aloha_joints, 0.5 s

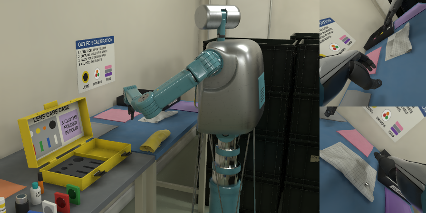R joints 58 65 -86 135 11 -75 89, 414 -249 883, 12 -1 -99, 99 -10 13, 29, tips 55 104 74, 26 144 97, 4 153 102. L joints 54 32 -63 92 64 -41 -11, 530 39 887, 13 -22 -97, -51 82 -26, 40, tips 15 -19 124, 21 -74 125, 4 -74 125. Torso joints 324. Base. Camera -378 1782 1462, 38 -89 -26, -92 -39 1
[0.950, 0.554, -1.097, 1.605, 1.123, -0.720, -0.197, 0.42, 0.015, -0.019, 0.124, 0.021, -0.074, 0.125, 0.004, -0.074, 0.125, 1.006, 1.134, -1.506, 2.355, 0.188, -1.305, 1.555, 0.30, 0.055, 0.104, 0.074, 0.026, 0.144, 0.097, 0.004, 0.153, 0.102, 0.324, 0.000, 0.000, 0.000]

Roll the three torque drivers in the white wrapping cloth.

[0.950, 0.554, -1.097, 1.606, 1.123, -0.721, -0.197, 0.42, 0.015, -0.019, 0.124, 0.021, -0.074, 0.125, 0.004, -0.074, 0.125, 1.013, 1.228, -1.482, 2.388, 0.244, -1.276, 1.549, 0.31, 0.055, 0.104, 0.074, 0.027, 0.143, 0.097, 0.004, 0.153, 0.103, 0.324, 0.000, 0.000, 0.000]
